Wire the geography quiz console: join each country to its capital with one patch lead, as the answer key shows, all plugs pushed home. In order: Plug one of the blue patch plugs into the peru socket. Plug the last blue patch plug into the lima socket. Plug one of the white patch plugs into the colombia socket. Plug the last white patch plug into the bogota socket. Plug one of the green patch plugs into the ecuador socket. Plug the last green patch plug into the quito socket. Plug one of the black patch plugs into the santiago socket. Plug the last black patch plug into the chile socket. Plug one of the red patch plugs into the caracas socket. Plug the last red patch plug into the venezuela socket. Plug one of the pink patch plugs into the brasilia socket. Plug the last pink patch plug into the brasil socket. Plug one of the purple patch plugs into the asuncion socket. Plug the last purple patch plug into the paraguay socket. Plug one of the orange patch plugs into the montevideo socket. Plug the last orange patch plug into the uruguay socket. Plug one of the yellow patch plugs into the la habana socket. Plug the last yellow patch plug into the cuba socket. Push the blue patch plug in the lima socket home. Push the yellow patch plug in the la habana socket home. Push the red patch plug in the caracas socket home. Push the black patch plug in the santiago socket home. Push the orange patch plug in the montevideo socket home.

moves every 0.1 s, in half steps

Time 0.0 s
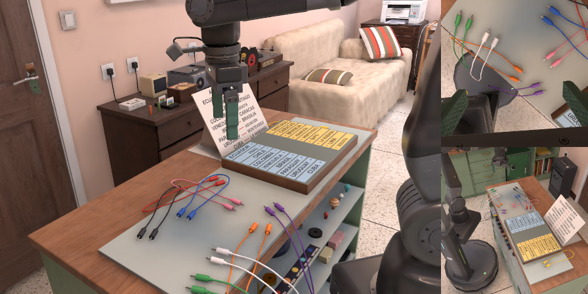C525 R500568424500600500478500598110e578484380

R501500498
B498499495
B494496481
B489492464
B484489450
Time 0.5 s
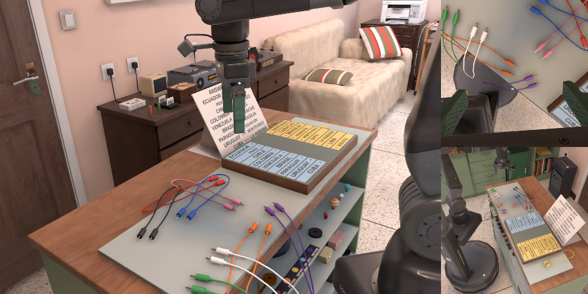C525 R506568434500600500486500599110e580484384

R503498502 B481487441
B480486438
B481487441
B484489449
B488492462
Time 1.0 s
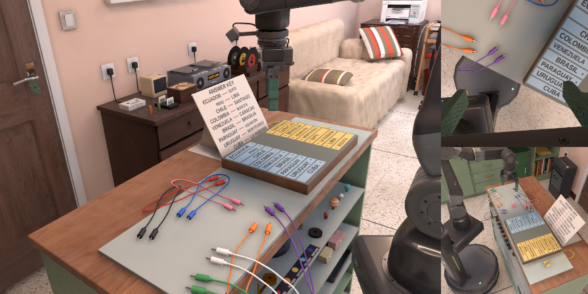C525 R529567462500600500507500600110e591484397

B494496479
B498498491
B499497488
B498494474
B496491460
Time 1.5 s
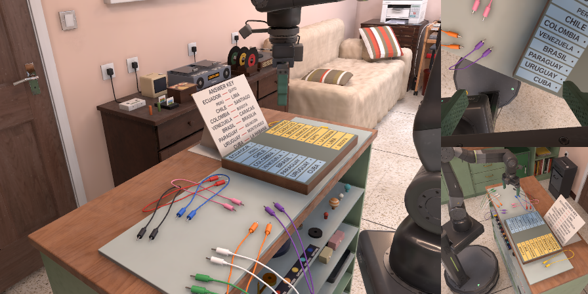C525 R537567470500600500515500599110e593484401

B494488449
B492486440
B492485433
B492485429
B491484429
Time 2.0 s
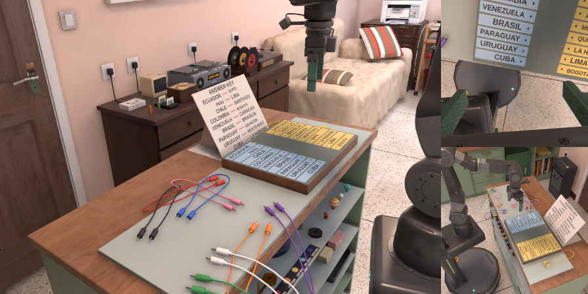C525 R564568495500600500539500592110e601484413

B491484431
B492485436
B494487443
B495490453
B496493465
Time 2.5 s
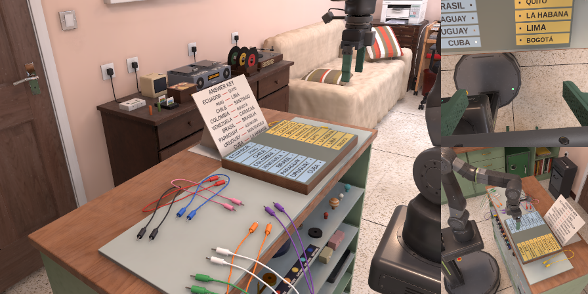C525 R593568510500600500558500581110e611484422

B498495479
hold
hold
hold
hold
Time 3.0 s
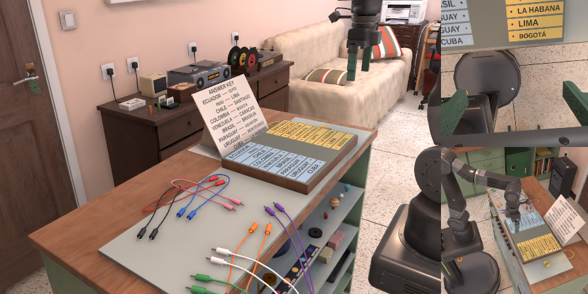C525 R596567511500600500560500580110e613484423

hold
R488502493499502502460
R475506484498506503460
R454512471495510508460
R433516460493516512500
R409522450489520514460
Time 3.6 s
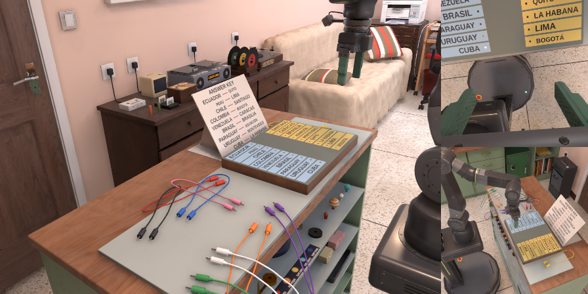C525 R586570505494600496566506575081e613484422

R393526440485524517460
R387528436482528514460
R385528435478528512500
R385528435475528510500
R387528436473528509500
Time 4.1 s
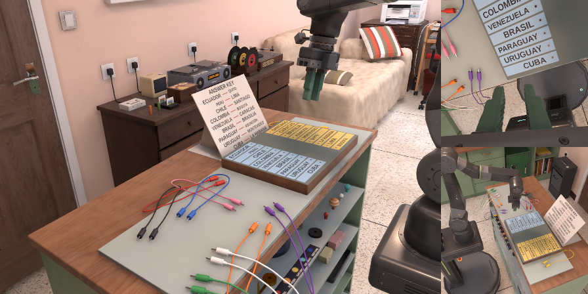C525 R558577490482597484580524555022e608485425

R387526436472530506500
R385526435470530503500
R385526435469530500500
R385528435468532499500
R385526435467534496500
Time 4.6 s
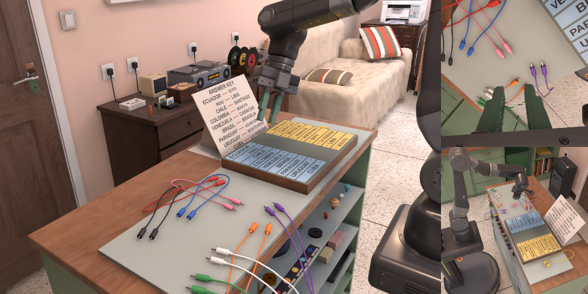C525 R523586471472589463591537518022e594488432

R386526438467534493500
R386526438467532493500
R387530439466532490500
R392542442466532486500
R402558449468530483500
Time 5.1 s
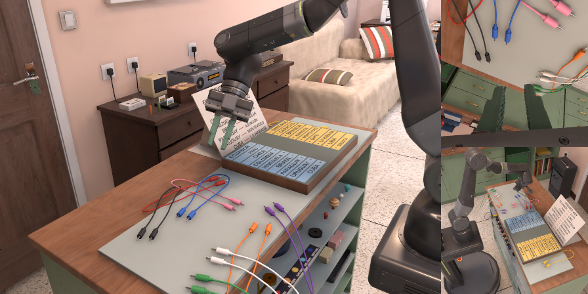C525 R491595454467578446594526479022e573496439

R424574460472526480500
R445586471477520481500
R462582478482514484500
R473568486487510487500
R484546492494506491500
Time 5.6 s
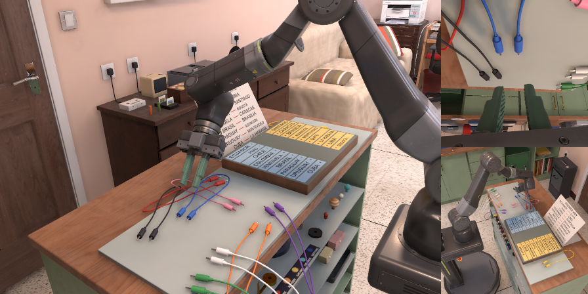C525 R476616446470571437591503460022e552510445

R493526496496504495500
R499510497
hold
hold
hold
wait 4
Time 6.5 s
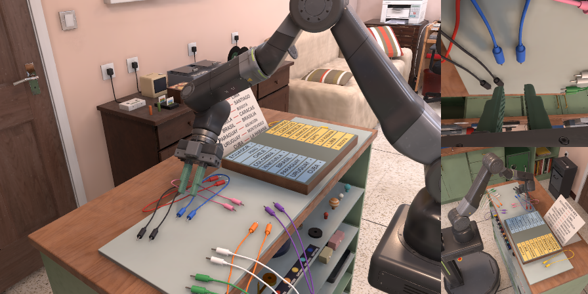C525 R475620445470571436591500458022e549513446

R506510499
R508524495
R507540493
R508550491
R510544492
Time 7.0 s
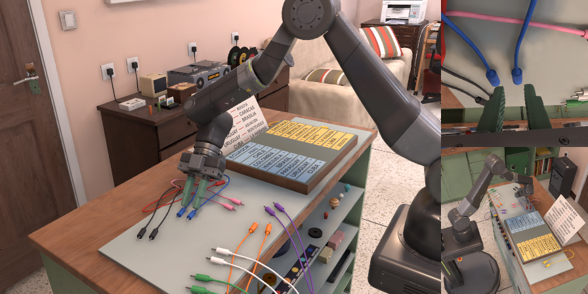C525 R477630444470571436591500458022e546516447

R509530494500500500478
R505514496
R503504499
hold
hold
hold
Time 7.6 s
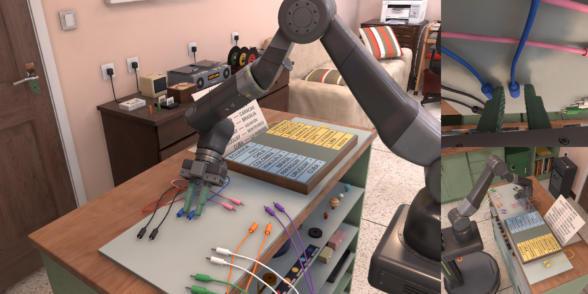C525 R477633443470571436591500458022e544518448

hold
hold
hold
R503490499
R503480499
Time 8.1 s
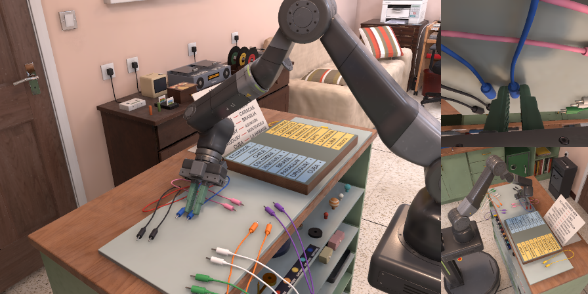C525 R477632443470571436591500458012e545518447

R503462502506498499500
R506444506517494496500
R512418515535490493500
R519400526551488490500
R535408553560494483500
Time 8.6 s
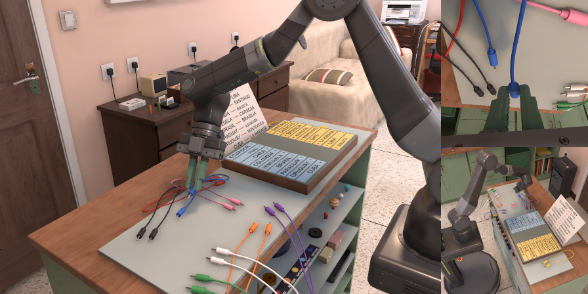C525 R480614447478586453594505465012e556505437

R551428581562502480500
R560452601556510478500
R566468610550516477500
R568478613550520477500
R570480614550520477500
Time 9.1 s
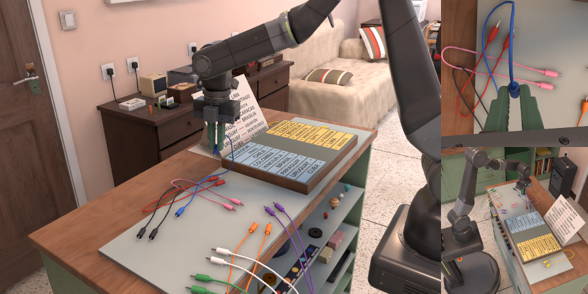C525 R496601474497600503591504458012e568497432

R570480614549520479500
R570480614549520479500
R570482614547518478500
R570488614545516476500
R573502614541516469500
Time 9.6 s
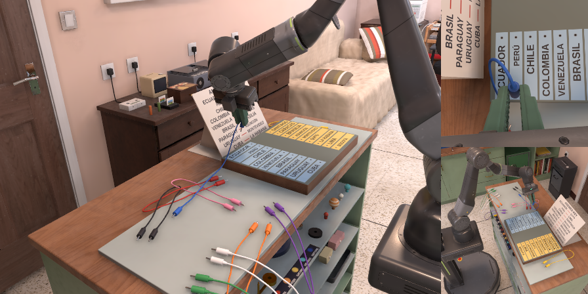C525 R515596505521588543583507445012e568498436

R570518607534514465500
R552550582524510470500
R535572553515506479500
R520572524
R508560505
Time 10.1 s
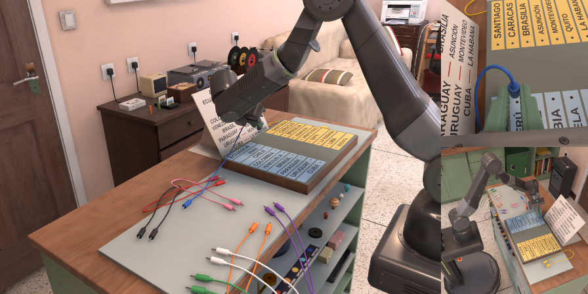C525 R526610524543571556579500439012e556509449

R504540498
R503524499
R503510499
hold
hold
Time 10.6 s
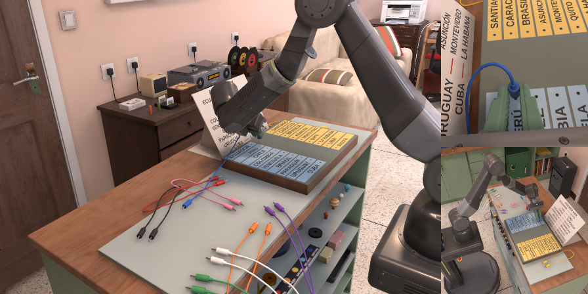C525 R527616524543571556579500439012e553512450

hold
hold
hold
hold
hold
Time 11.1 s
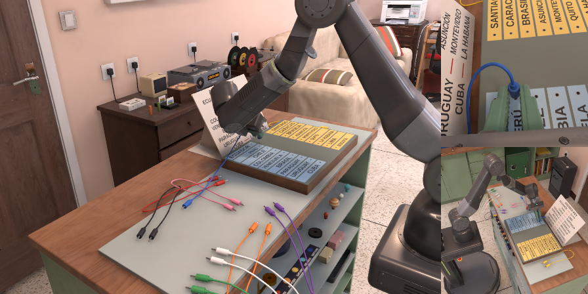C525 R527616524543571556579500439012e553512450

hold
hold
hold
hold
hold
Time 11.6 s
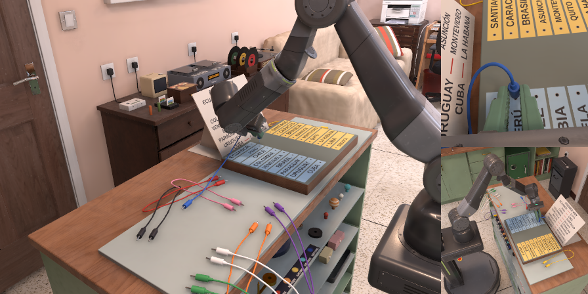C525 R527616524543571556579500439012e553512450

hold
hold
hold
R502510501
R502520501501498498500
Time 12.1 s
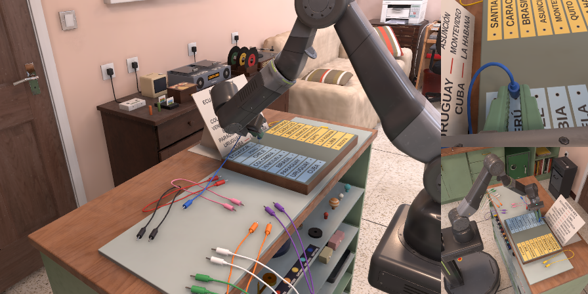C525 R527617524543571556579500439012e553512451

R502518501
R503512499
R503512499
R502514501
R503516499
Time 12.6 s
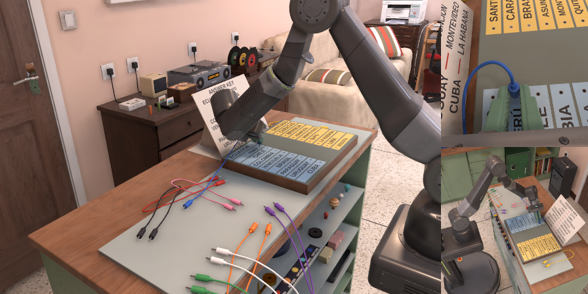C525 R527621525543570557580500440012e551515452

R502518501
R502516501
R503516502
hold
hold
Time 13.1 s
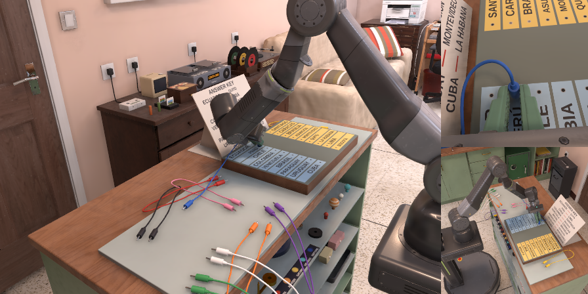C525 R527623525544569557580500439012e550516453

R503504499
R503500499
hold
hold
hold
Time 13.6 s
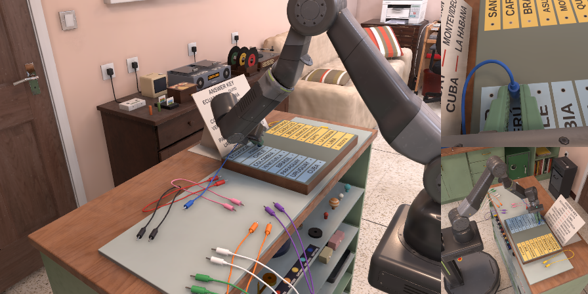C525 R527623525543570557580500440012e550516453

hold
hold
R501500498500500500510
R501500498500500500507
hold
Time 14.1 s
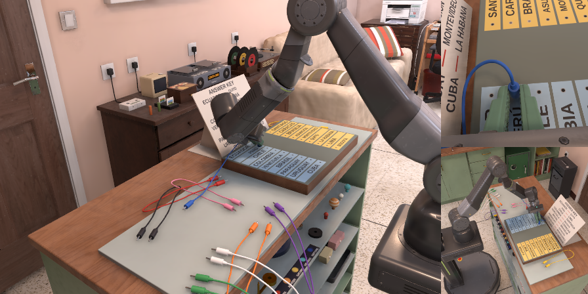C525 R527623525543570557580500440012e550516453

hold
hold
hold
R499494497
R495488490
R488472481500502504500
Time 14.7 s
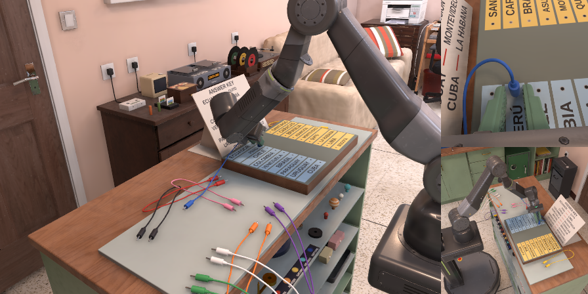C525 R526622524543570557580500440019e550515452

R482448472497502508500
R481420474496502518503
R486394482492504532500
R482388472482504540500
R461410445464500546500
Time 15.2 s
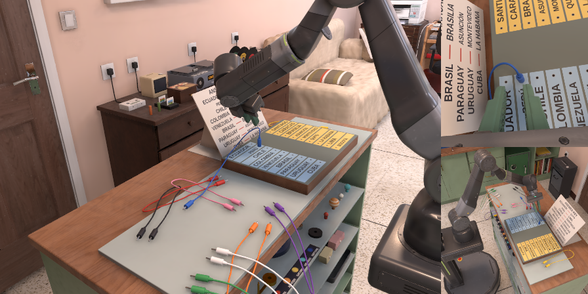C525 R521600517527583550576513437022e566500442

R438444419453494546500
R427480402446488542500
R422504395442484537500
R420510394442482537500
R423510393443480538500
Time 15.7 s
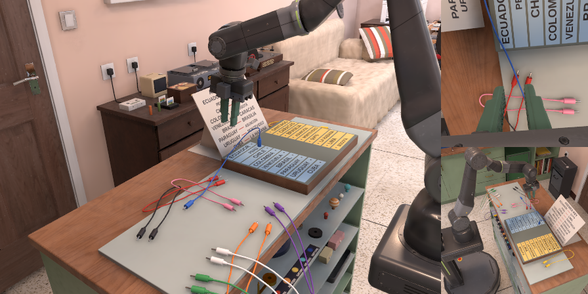C525 R501593491487599503578512439022e574495437

R425510394442480539500
R425520397443484538500
R430536404447486533500
R440558418455490524500
R455578436464494513500
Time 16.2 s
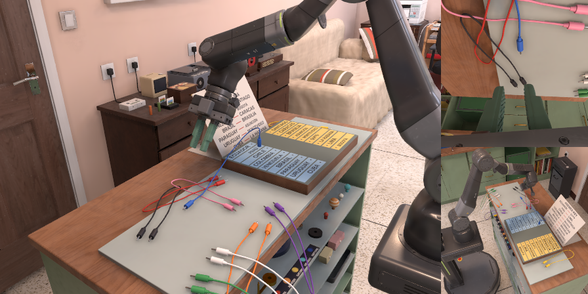C525 R480601464461580455583510445022e565501443

R470586453473496502500
R481580469480498497500
R489562479488498497500
R494540487491498499500
R498522492496500500500
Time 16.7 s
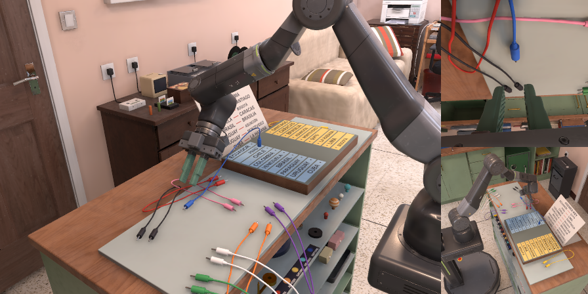C525 R474620456462571441585501447022e551513450

hold
hold
hold
R503512499
R504526498
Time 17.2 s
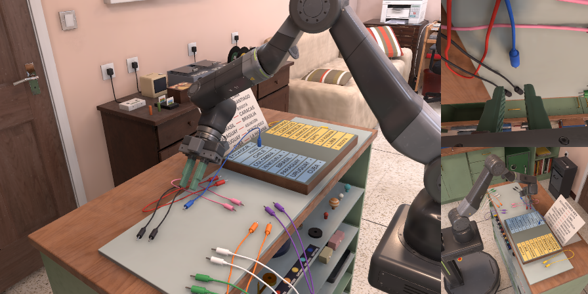C525 R474623456462571441584500446022e550514450

R502540497
R503546495
R503542495
R502530497500500500478
R503514499
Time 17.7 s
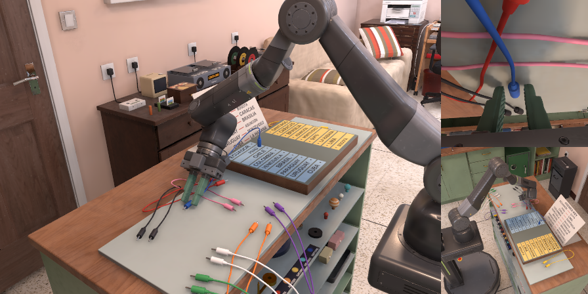C525 R475633455462571440584500446022e546519453

hold
hold
hold
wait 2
R501492498
R501480498501498503500
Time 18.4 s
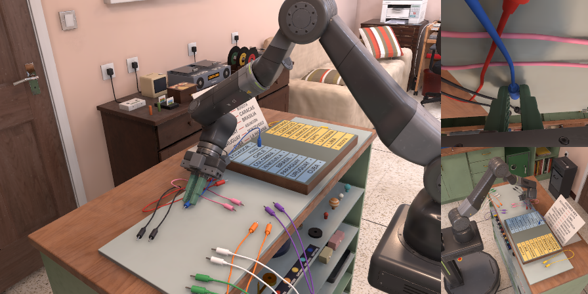C525 R475632455462571440585500447011e546519453

R503462502505490508500
R508448505511482516500
R513440510518468528500
R517436515525454539500
R518436516530450542500
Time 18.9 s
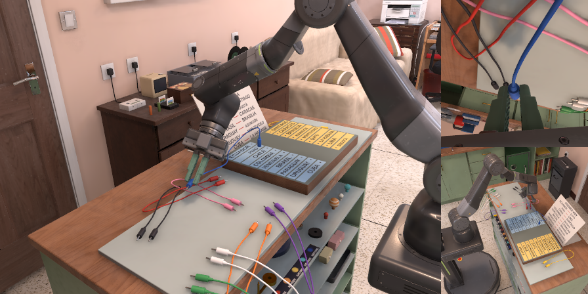C525 R477617458462571441592530476011e553512450

R518438516530450542500
R520440517530448542500
R523442519532448543500
R540446527532448543500
R558452539533448542500
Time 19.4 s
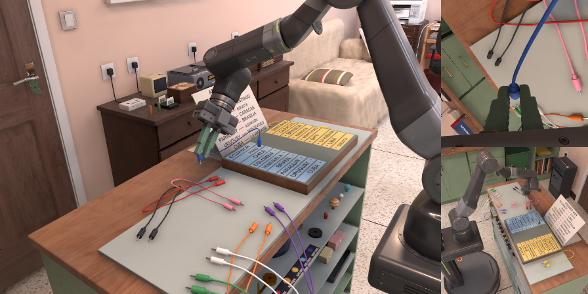C525 R484603463460573444574562527011e564503448

R583462552530454535500
R603474562529462530500
R611482564525466528500
R613484564523468524500
R612486565524472522500
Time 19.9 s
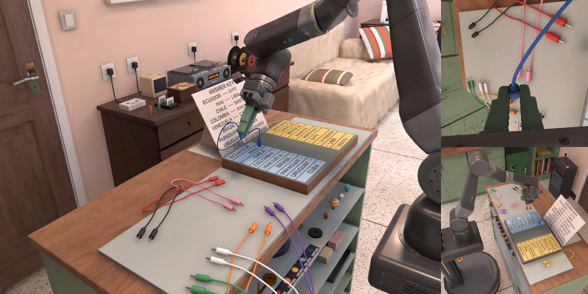C525 R514595482458575449533565568011e581496449

R612486565526474523500
R613488564526472523500
R612488565526472523500
R612488565528472522500
R612492565528468522500
